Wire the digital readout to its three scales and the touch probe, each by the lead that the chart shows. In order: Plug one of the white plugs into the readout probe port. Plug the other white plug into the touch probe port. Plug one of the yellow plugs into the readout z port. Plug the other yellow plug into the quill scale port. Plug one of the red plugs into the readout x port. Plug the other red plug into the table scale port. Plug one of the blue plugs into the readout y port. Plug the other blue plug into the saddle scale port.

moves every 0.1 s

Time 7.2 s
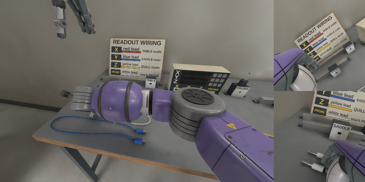C535 R448591339466593513535500594040t515509616i515585616m506543575r490540566e528541288 L459504328500600500481500402096t515512623i521394624m504394625r487393622e399502282

R500508500e499509499
hold
hold
hold
R499505500t500504494i500496494
R498507501t500505493i500495493
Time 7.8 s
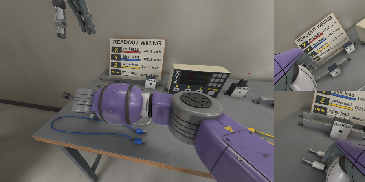C535 R448593339466593512534500594036t516511612i515582613m506543575r490540566e528543288 L459504328500600500481500402096t515512623i521394624m504394625r487393622e399502282

R498508502t500505493i500495493
R499506501t501505496i501495497
Rt501506498i501495498
hold
Rt500505500i500495500
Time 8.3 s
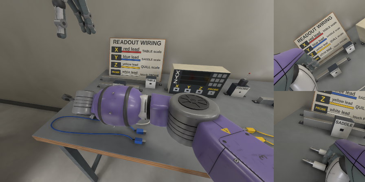C535 R447595340466593513534500594025t517519606i516575607m506543575r490540566e527544287 L459504328500600500481500402096t515512623i521394624m504394625r487393622e399502282

Ri501495500
Rt500503500i501495500
R500501501t500502500i501495500
Rt500502500i500495500
Rt500502500i500495500
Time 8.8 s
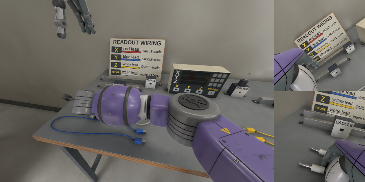C535 R447595340466593513534500594018t517522606i517567608m506543575r490540566e527544287 L459504328500600500481500402096t515512623i521394624m504394625r487393622e399502282

Rt500504500i500495500
Rt500504500i501495500
Rt500505500i501495500
Rt500504500i501495500
Rt500504500i500495500
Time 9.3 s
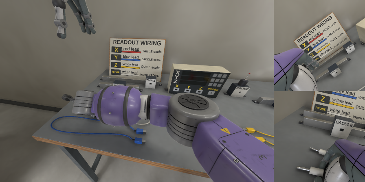C535 R447595340466593513535500594008t518528606i519560608m506543574r490540566e527544287 L459504328500600500481500402096t515512623i521394624m504394625r487393622e399502282

Rt500504500i500495500
Rt500504500i500495500
Rt500504500i500497500
Rt501509496i502491494m500501498r500500499
Rt502519489i504482486m501500497r500500497
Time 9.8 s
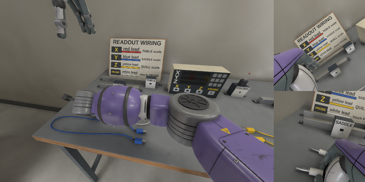C535 R447595340466593513535500594003t518532606i518557608m506543574r490540566e527544287 L459504328500600500481500402096t515512623i521394624m504394625r487393622e399502282

Rt503523486i505478483m501500497
Rt502518490i504482488m500500497r500500497
Rt501515492i503485492m500500497r500500497
Rt501512494i502487494m500500497r500500497
R500499500m500500497r500500497
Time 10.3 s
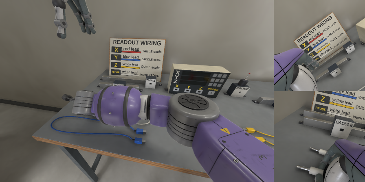C535 R447595340466593513534500594001t518534606i519556608m507543568r490540560e527544287 L459504328500600500481500402096t515512623i521394624m504394625r487393622e399502282

R503492500499501500500i503486492m500500497r500501497
R506484500499502500500
R511482499498506501500m500500497r500501498
R518483499496511502500
R528483498494515502500
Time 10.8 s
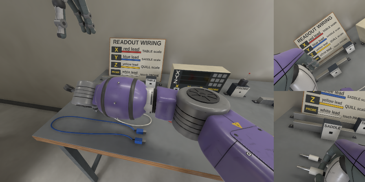C535 R454587339466593513546505589001t518534606i518556608m507543564r490541557e531540289 L459504328500600500481500402096t515512623i521394624m504394625r487393622e399502282

R537483498494516502500m500501499r500501499
R546484498494517503500t501513492i503485490e532489504
R551487498494517504500t502516490i504483488m500502499r500501499e539487502
R554490498494515504500t502519488i505480486
R555492498495514503500t502521486i505478484
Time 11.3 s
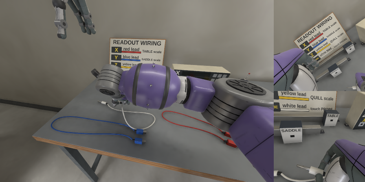C535 R480580338463592514569517570002t518534606i519556608m507545563r490543556e549536290 L459504328500600500481500402096t515512623i521394624m504394625r487393622e399502282

R557494498495514503500t503524484i506476482
R556496498496513503500t503526482i506475480
R556497498496513503500
R555498498496513504500t503524483i506476481r499501500
R554499499496512504500
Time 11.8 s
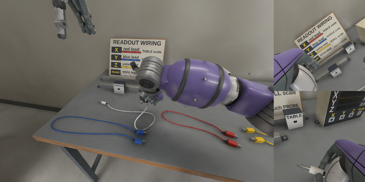C535 R510578337460590517582527550001t519535606i519556608m507545563r490543556e573536284 L459504328500600500481500402096t515512623i521394624m504394625r487393622e399502282

R556500499497512503500
R557500499497512504500t501520487i505479485m500500499r500501499
R556501499497512504500t500516490i504482488m500501498r500501498
R554502500498512504500t500511493i503486491
R555503501498512504500t500511494i503486492
